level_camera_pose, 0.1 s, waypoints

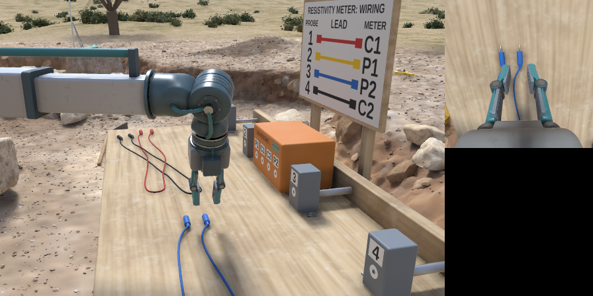R -32 340 757, -6 94 33, 98 0 18, 28. Base. Camera 411, 0 30 95, 100 0 0
R492585439494594533598500518028 B500500500

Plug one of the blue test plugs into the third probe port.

R493587439493594533598500521028
